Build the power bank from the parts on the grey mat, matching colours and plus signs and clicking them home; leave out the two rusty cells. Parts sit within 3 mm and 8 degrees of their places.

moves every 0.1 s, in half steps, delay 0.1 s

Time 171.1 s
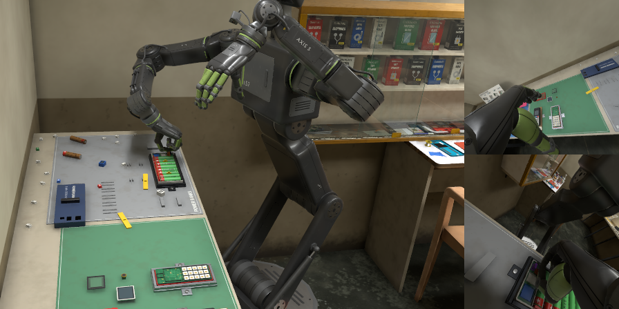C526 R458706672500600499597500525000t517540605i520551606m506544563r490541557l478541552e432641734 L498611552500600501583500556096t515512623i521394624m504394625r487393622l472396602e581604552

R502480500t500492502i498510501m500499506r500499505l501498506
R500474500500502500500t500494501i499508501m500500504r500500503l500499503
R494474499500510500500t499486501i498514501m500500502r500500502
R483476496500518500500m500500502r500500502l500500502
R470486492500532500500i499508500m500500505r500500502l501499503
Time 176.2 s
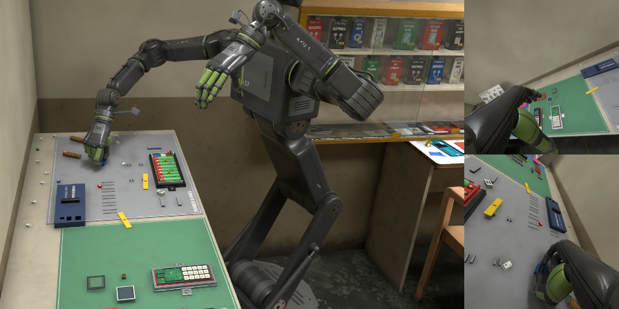C526 R403710652500600500482500402008t518530607i518562608m507543566r490540558l479540553e433637743 L498611552500600501583500556096t515512623i521394624m504394625r487393622l472396602e582604552

R502434502
R502458502m500501499r500501499l500501499
hold
Rm500501499r500502499
hold
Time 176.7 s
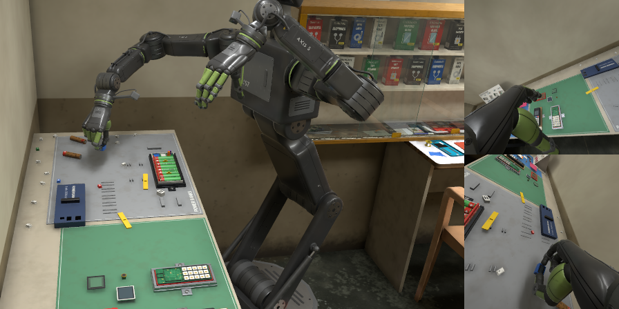C526 R403697653500600500482500402008t518530607i518562608m507544563r490542556l478541551e433631745 L498611552500600501583500556096t515512623i521394624m504394625r487393622l472396602e582604552

hold
B500505497
B500514491
B501524485
R507494492500500502500 B502533480
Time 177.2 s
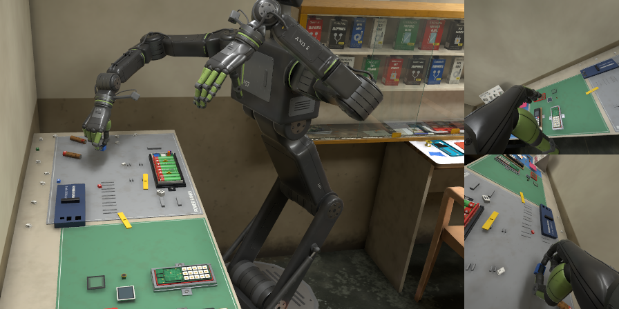C526 R404698653501600500481500402009t518530607i518562608m507545563r490543556l478541551e435631745 L497610552500600500583500555096t515512623i521394624m504394625r487393622l472396602e582604549

B502541475
B502548470
B503554466
B503558464
B503561463
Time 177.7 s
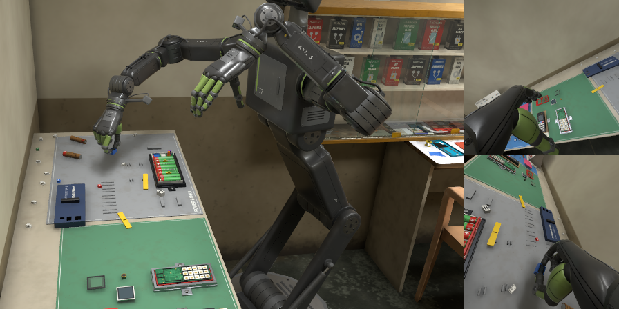C526 R414697647500600500471500404009t518530607i518562608m507545563r490543556l478541551e454631735 L497611537500600501588500547096t515512623i521394624m504394625r487393622l472396602e580604526

B504561462
R502498500 B504561462
B503559463
B503555466
B503549469
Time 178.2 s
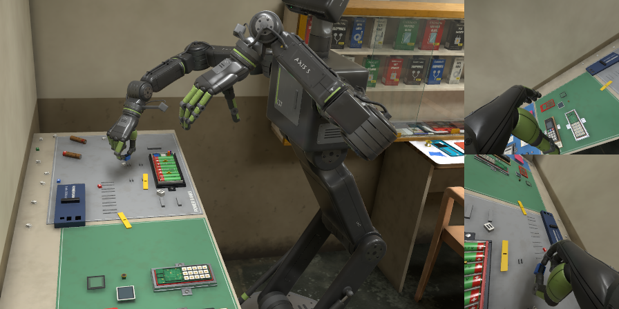C526 R427697637500600500457500409009t518530607i518562608m507545563r490543556l478541551e479632719 L494611516500600501594500534096t515512623i521394624m504394625r487393622l472396602e574604494

B502542473
B502535478
B501526484
B500517490
B500507495
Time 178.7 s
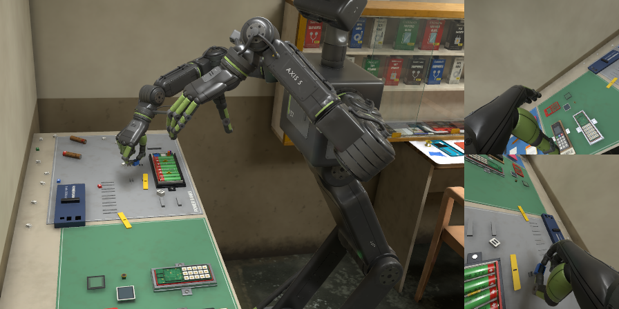C526 R434697629500600500449500414009t518530607i518562608m507545563r490543556l478541551e494632707 L490611502500600501597500525096t515512623i521394624m504394625r487393622l472396602e567604474

Rt498504498i501492497
hold
hold
hold
hold
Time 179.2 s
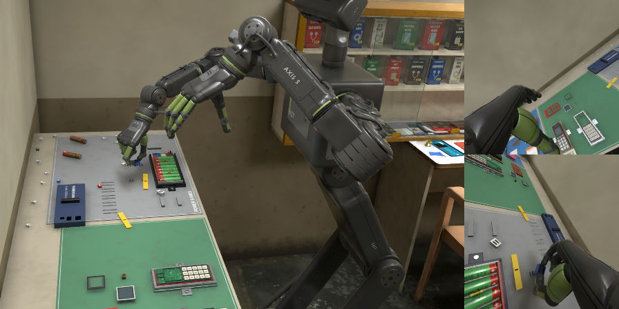C526 R435698630500600500448500414009t517530607i518562609m507545563r490543556l478541551e496631706 L489611503500600500597500524096t515512623i521394624m504394625r487393622l472396602e567604472

hold
hold
hold
hold
R508498527500486500500
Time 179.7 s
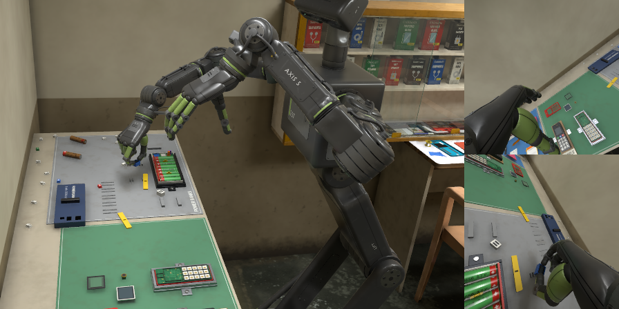C526 R435697629500600500448500414009t517530607i518562609m507545563r490543556l478541551e495631706 L489611502500600501597500524096t515512623i521394624m504394625r487393622l472396602e567604472

R516498556500470500500
R525498585500454500500
R531498604500444500500e536512533
R534498617500436498500
R535500623500432498500
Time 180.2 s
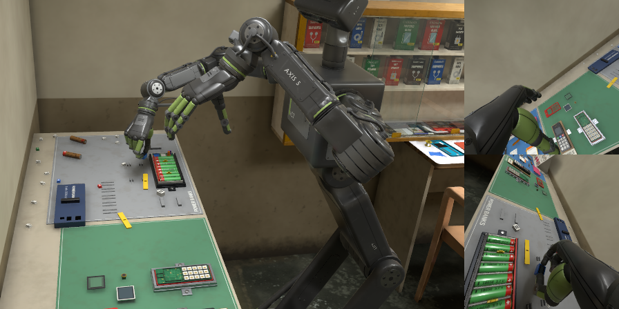C526 R440697646499600500477500403009t517530607i518562609m507545563r490543556l478541551e502633713 L489611502500600501597500524096t515512623i521394624m504394625r487393622l472396602e567604472

R529508606500438500500
R524522581500454500500
R514526546502472498500
R506520517
R502512502
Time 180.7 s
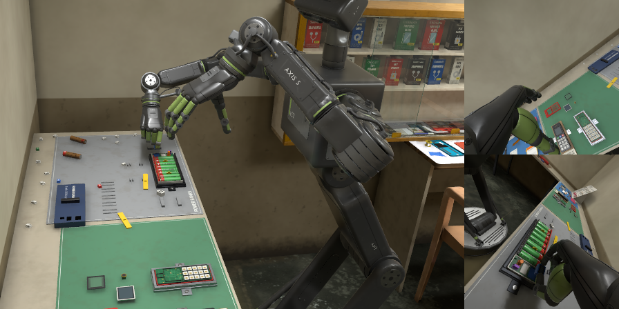C526 R446701670500600499524499403009t517530607i518562609m507545563r490543556l478541551e505635715 L489611502500600501597500524096t515512623i521394624m504394625r487393622l472396602e567604472

hold
hold
hold
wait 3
R503496497
hold
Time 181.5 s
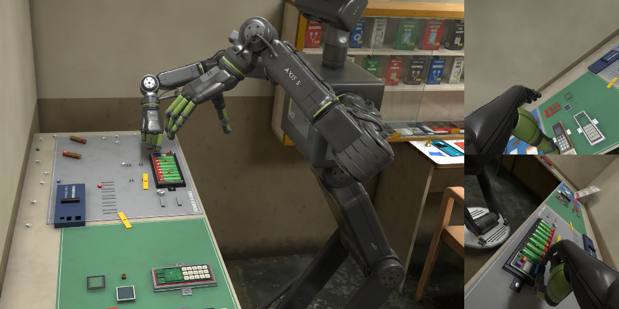C526 R446703670500600500525500403009t517530607i518562609m507545563r490543556l478541551e505635714 L489611502500600501597500524096t515512623i521394624m504394625r487393622l472396602e567604472

hold
R500504500499502496500
R500512498500504492500
R502514498501504494500
R502512500
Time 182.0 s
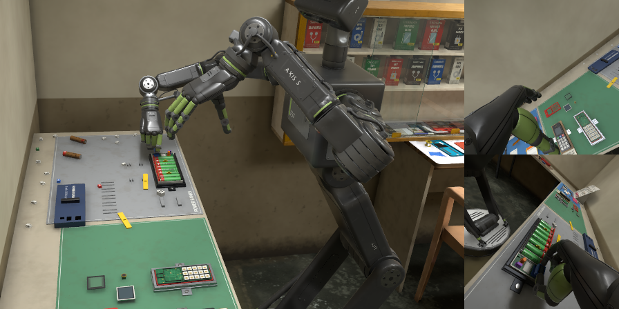C526 R446704670503600500523499403009t517530607i518562609m507545563r490543556l478541551e504636713 L489611502500600501597500524096t515512623i521394624m504394625r487393622l472396602e567604472

R502508500
R502504498t501504498i502492496
R502502498
R502502498
R502502498
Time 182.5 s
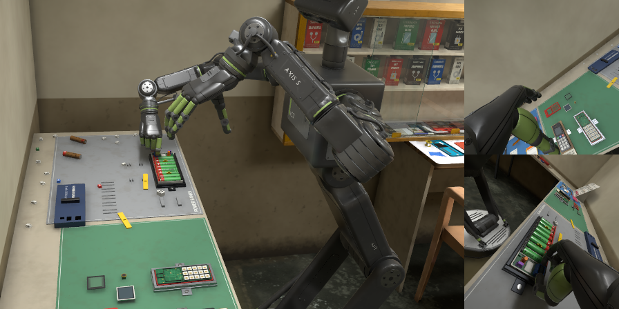C526 R446707670504600500522499403009t518530607i518562609m507545563r490543556l478541551e503637712 L489611502500600501597500524096t515512623i521394624m504394625r487393622l472396602e567604472

R502502498t500503498i501494497
R502502500t500501499i500498499
R502500502t500499500i500501500
Rt500496500i500503500
R502498500t499494502i499505500
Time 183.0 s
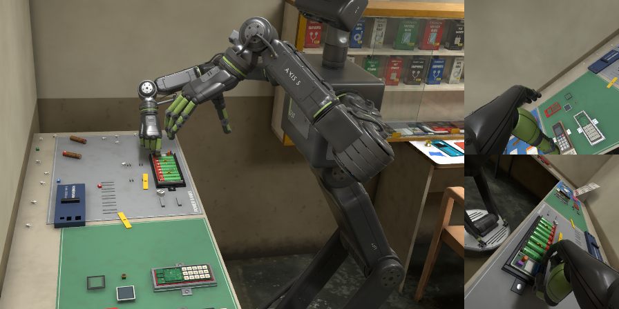C526 R446707669504600500522499403009t518530607i519562608m507545563r490543556l478541551e503638712 L489611502500600501597500524096t515512623i521394624m504394625r487393622l472396602e567604472

R502496500t499494500i499507499m500499505r500498504l500500503
Rt499498499i499505499m500498507l500499503
R502492502i499502500m500498507r500498507l501498506
R502490502t500502499m500500506l500499504
R502488500t500501500r500500504l500500503
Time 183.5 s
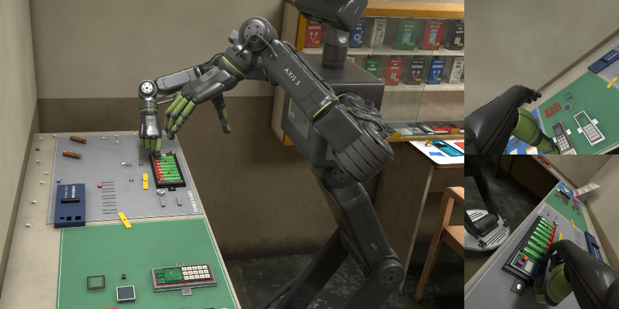C526 R446707669504600500522499403017t517524607i517570608m507543569r490541560l478540554e503637712 L489611502500600501597500524096t515512623i521394624m504394625r487393622l472396602e567604472

R502488500t501505500i501495500m500501503r500500504l501500503
R502490500
R502492500t500504500i500495500
R502494500i500496500
Rt500502500
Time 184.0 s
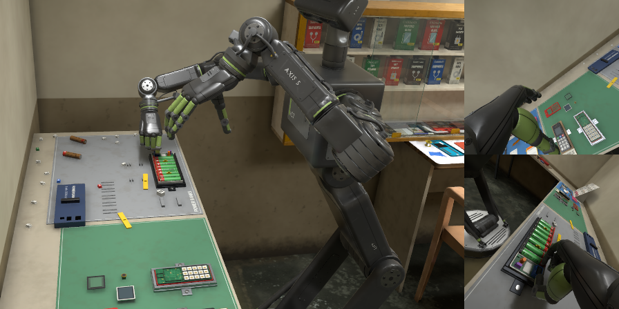C526 R446705669504600500522499403010t518529607i518565608m507543574r490540566l479539559e504637713 L489611502500600501597500524096t515512623i521394624m504394625r487393622l472396602e567604472

Rt500502500
Rt500499499i500498499r500500499
R502498500500500502500t500502500i501496500
R502498502499500506500t500504500
R502500502500500508500i500497500
R502502502t500504500
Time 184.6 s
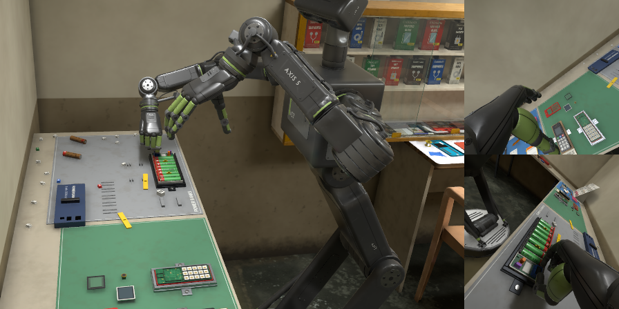C526 R446705669502600500522500403004t517532606i519559608m507543574r490540566l479539559e504636713 L489611502500600501597500524096t515512623i521394624m504394625r487393622l472396602e567604472

Rt500499500
R502502500t500501499i500497499m500500499r500500499l500500499
R502504500t500499500i500499500m499500500r500500501l500499500
R502504500t500502499i500497499m500500499r500500499l500500499
R502504502t500502500i500501500m500500501r500500501l500500501
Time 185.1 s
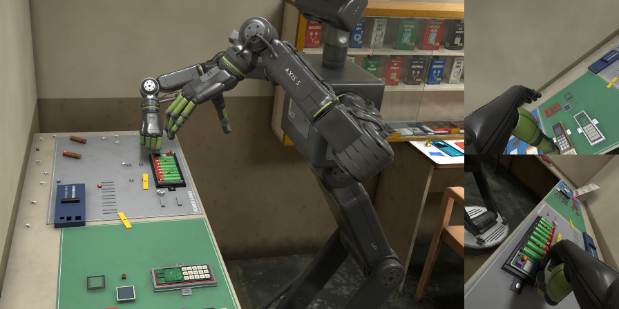C526 R446706670500600500522500403000t518535606i519556607m506543573r490540565l479539559e505637714 L489611502500600501597500524096t515512623i521394624m504394625r487393622l472396602e567604472

R505506503
R505508503
R505510505t500500501i500502501
R505512505
R505514505t501500500i500500501r500500499
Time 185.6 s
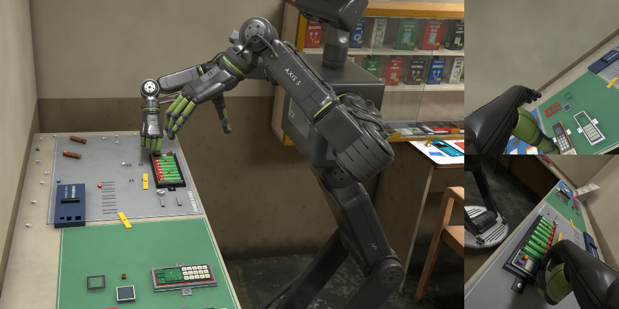C526 R446707670500600500522500403000t517537606i519557606m506543574r490540566l479539560e505637714 L489611502500600501597500524096t515512623i521394624m504394625r487393622l472396602e567604472

Rt500502499i500497500m500500498r500500498l500500498
Rt501505498i501495499m500500497r500500497
Rm500500497r500500497l501500497
R504510507i500497500m500500498
R504504507t500499500i500501501l501500499
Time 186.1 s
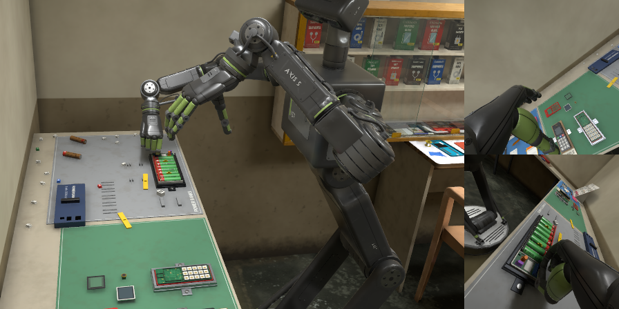C526 R446707669500600499522499403000t518540604i520554605m507543572r490540563l479539558e505638713 L489611502500600501597500524096t515512623i521394624m504394625r487393622l472396602e567604472

R503498505t500494502i499505503m500500502r500500502l500500502
R502492502t499492503i498507503
R502484500t499493502i498507503
R502476498i499506502m500500502r500500502l500500501
R503472493500498502500t500494500i499506500l500500501e501484504
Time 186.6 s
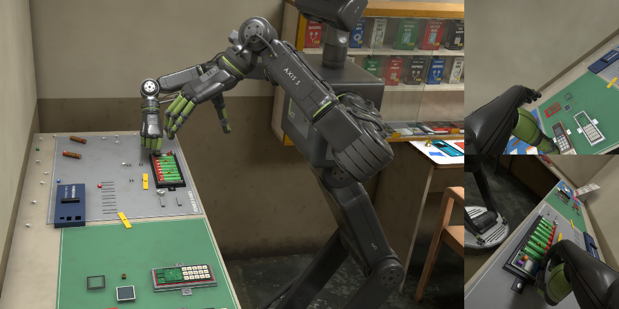C526 R446706670500600500522500403003t518534606i518560607m507543573r490540565l479539559e505637714 L489611503500600501597500524096t515512623i521394624m504394625r487393622l472396602e567604472

R507472474500492502500t500490502i499509500
R511474446500482500500
R518484406500470500500t499495500
R526492374500460500500
R529498354500454500500e439516427
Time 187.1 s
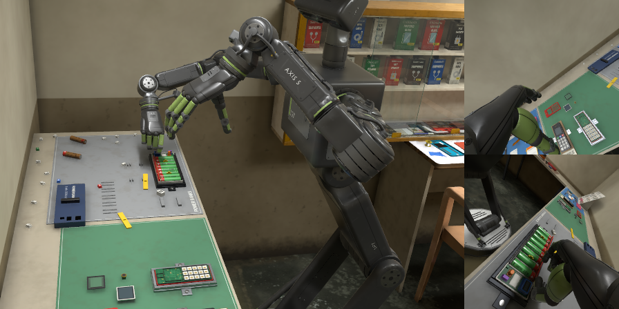C526 R448700658499600500535500406018t517523608i517570608m507543574r490540566l479539559e502636711 L489611503500600501597500524096t515512623i521394624m504394625r487393622l472396602e567604472

R531498350500450500500e433516408
R529498354500452500500e437514397
R528498365500456498500e445514391
R522506397500466500500e461514408
R518512431498476500500e477514431
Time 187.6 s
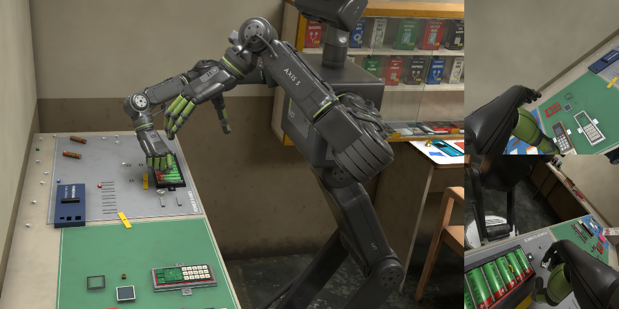C526 R455700619500600501572501430019t517523607i517571608m507543574r490540566l479539559e486640687 L489611502500600501597500524096t515512623i521394624m504394625r487393622l472396602e567604472

R509510467498488500500
hold
hold
hold
hold
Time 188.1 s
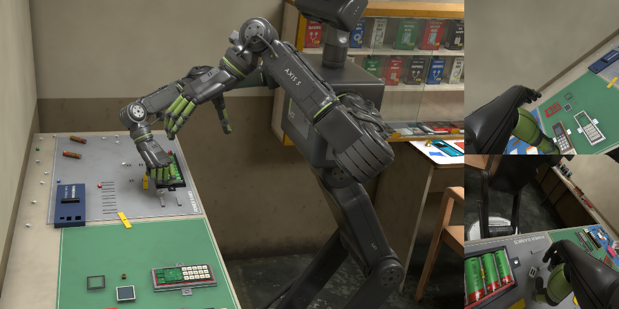C526 R457702610500600500579500439019t516523607i517571608m507543574r490540566l479539560e483641678 L489611502500600501597500524096t515512623i521394624m504394625r487393622l472396602e567604472

hold
hold
hold
R501498504
hold
hold
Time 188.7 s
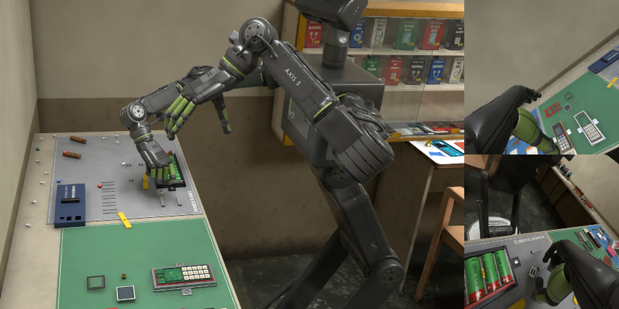C526 R457702610500600500579500439019t516523607i517571608m507543574r490540566l479539560e483641678 L489611502500600501597500524096t515512623i521394624m504394625r487393622l472396602e567604472

R502498502
R504506501
R506518499
R506530499500498500500
R504536501
R502532502
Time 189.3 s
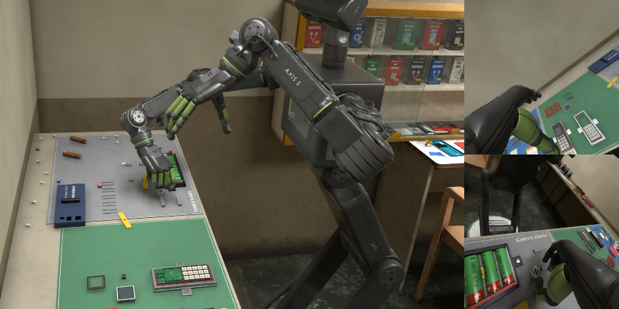C526 R458707609500600500579500439019t516523607i517571608m507543574r490540566l479539560e483643677 L489611502500600501597500524096t515512623i521394624m504394625r487393622l472396602e567604472

R500522502
R500514502
hold
R502502502t501505500i501495500
hold
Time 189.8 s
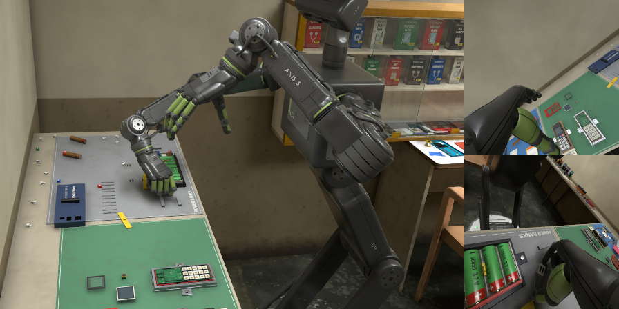C526 R458712609500600500579500439019t517523607i517571608m507543574r490540566l479539560e484646676 L489611502500600501597500524096t515512623i521394624m504394625r487393622l472396602e567604472

Ri501495500
Rt500502500i500495500
Ri500495500
Rt500502500i500495500
Rt500499499i500499499
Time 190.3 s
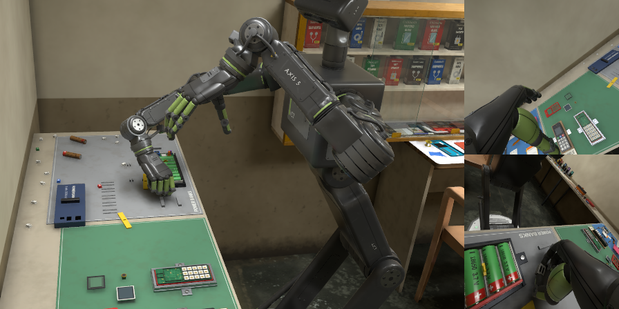C526 R458712609500600500579500439010t517528607i518563608m507543574r490540566l479539560e484646676 L489611502500600501597500524096t515512623i521394624m504394625r487393622l472396602e567604472

Rt500502498i500497498m500500499r500500499l500500499
Rt500504498i501495497m500500497r500500497l500500497
Rt501505498l501500497
Rt500506498i501493497m500500497r500500497
Rm500500497r500500497l501501498
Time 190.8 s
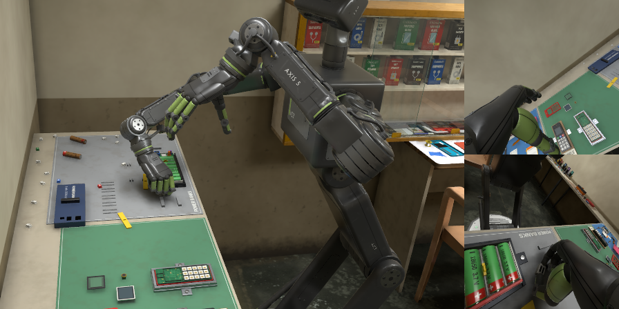C526 R458712609500600500579500439008t518529606i518562608m507543572r490540563l479539557e484646676 L489611502500600501597500524096t515512623i521394624m504394625r487393622l472396602e567604472

Rm500500497l500500498
Rm500500497r500500497l500500498
Rm500500497r500500497l500500498
R502488502
R502470502m500500497r499501497l500501498
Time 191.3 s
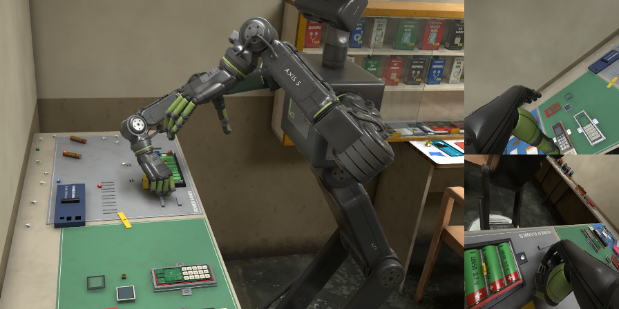C526 R458712609500600500579500439008t518530607i518562608m507544567r491540559l479540554e484646676 L489611502500600501597500524096t515512623i521394624m504394625r487393622l472396602e567604472

R501448512500504500500
R499434531500510500500e500466539
R495442561500518500500m500501498r500501499l500501499e511466561
R493472590500526500500e530480579
R492492612498534498500e545486593
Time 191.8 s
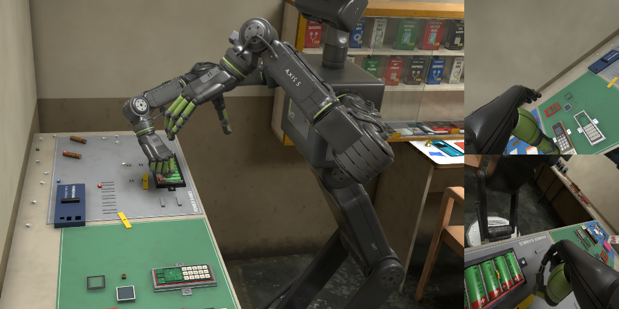C526 R457699618499600501573501432008t518530607i518562608m507544563r490541557l478541552e485640685 L489611502500600501597500524096t515512623i521394624m504394625r487393622l472396602e567604472

R491500625500538498500r500502499
R489500629500538500500
R490498631500540500500
R491498627500538500500
R491498617500536500500
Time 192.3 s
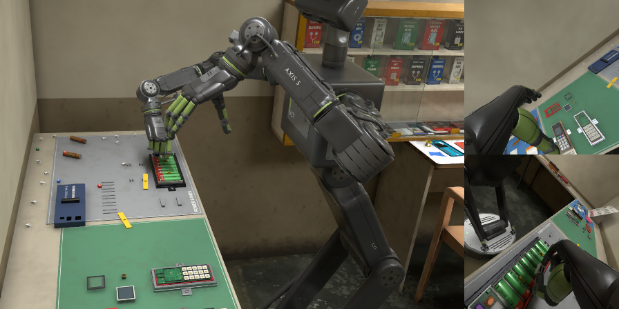C526 R454699652500600500544500410009t518530607i518562608m507545563r490543556l478542551e500636709 L489611502500600501597500524096t515512623i521394624m504394625r487393622l472396602e567604472

R493502598502530500500
R497506568502520500500e523486522
R498512539500512500500
R499514515
R502512502
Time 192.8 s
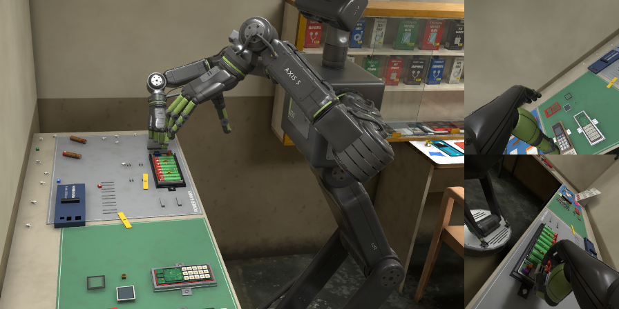C526 R452702672500600500525500403009t518530607i518562608m507545563r490543556l478542551e510633718 L489611502500600501597500524096t515512623i521394624m504394625r487393622l472396602e567604472

R502504498
R502500500
hold
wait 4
R503498497
hold
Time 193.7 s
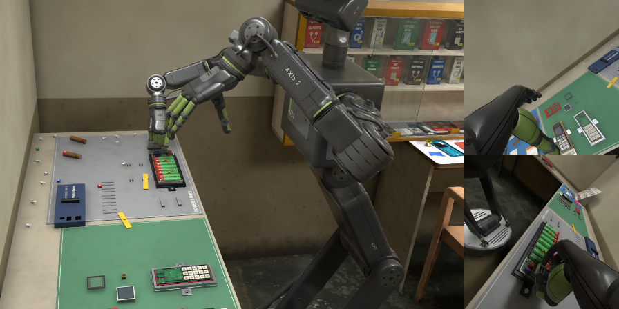C526 R452703672500600500525500403009t518530607i518562608m507545563r490543556l478542551e509633718 L489611502500600501597500524096t515512623i521394624m504394625r487393622l472396602e567604472

hold
hold
R502504500506500501500
R502512500512498499500
R502514498
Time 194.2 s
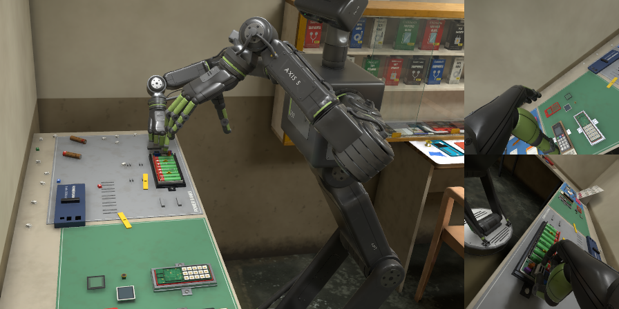C526 R452704672500600503525503403009t518530607i518562608m507545563r490543556l478542551e509633718 L489611502500600501597500524096t515512623i521394624m504394625r487393622l472396602e567604472

R502512498
R502508498
R502504500
R502504500
R502502498
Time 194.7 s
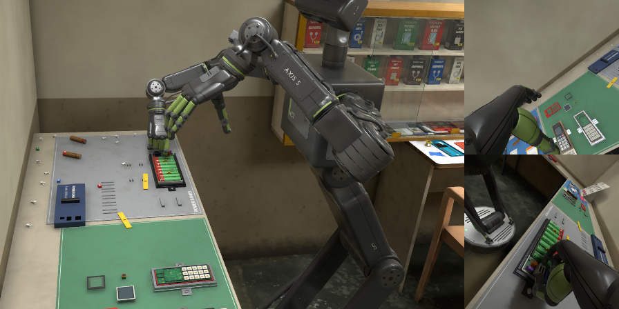C526 R452707671501600505526505404009t518530607i518562608m507545563r490543556l478542551e508635717 L489611502500600501597500524096t515512623i521394624m504394625r487393622l472396602e567604472

R502502498
R502502500t500504498i501494498
Rt500501499i500498499
R502498502t500499500i500501500
Rt500496501i500503500
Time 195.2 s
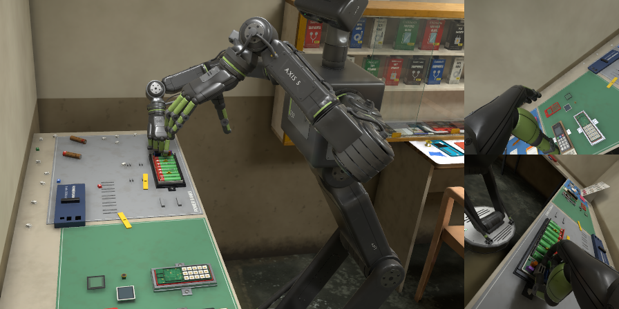C526 R452708671501600505526505404009t518530607i518563608m507545563r490543556l478542551e508635717 L489611502500600501597500524096t515512623i521394624m504394625r487393622l472396602e567604472

R502496500t499494501i499505500
Rt499494500i499506499m500499505r500498504l500499501
R502494500t499498499m500498507l500498505
R502492500t500501499m500498507r500498507l500499504
R502488500m500500506r500500504l500499503
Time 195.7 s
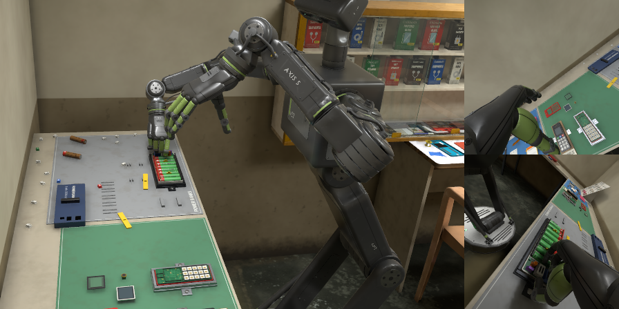C526 R452707671501600505526505404017t517523607i517569607m507543568r490541560l478540554e508635717 L489611502500600501597500524096t515512623i521394624m504394625r487393622l472396602e567604472

R502488500r500500504l501500502
R502488500t501505500i501496501m500501503r500500504l501499504
R502488500r500499503
R502490500i500495500
Ri500495500
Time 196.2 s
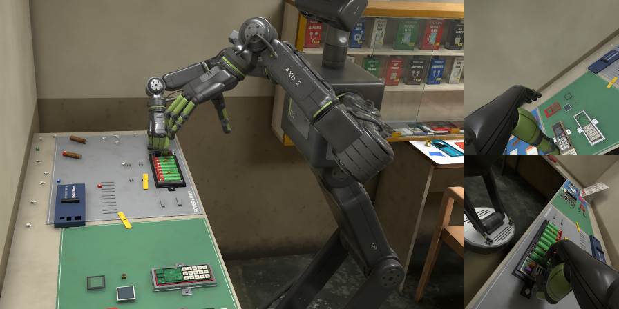C526 R452705671501600505526505404011t518529607i518566608m507543574r490540566l479539559e508634717 L489611502500600501597500524096t515512623i521394624m504394625r487393622l472396602e567604472

Rt500501500
Rt499502500
Rt499499499i500498499
Rt500503500i501495500
R500500502496500501500t500503500
R500502502490500502500
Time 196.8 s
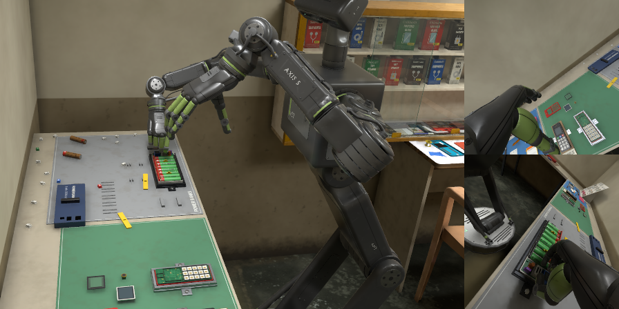C526 R452704671501600505526505404006t517530606i518561608m507543574r490540566l479539559e508634717 L489611502500600501597500524096t515512623i521394624m504394625r487393622l472396602e567604472

R502504502t500503500
R502504502t500503500
R502502500t500500499i500498499r500500499
R502502500t500502500i499500500r499500500
R502504500t500501499i500498499r500500499
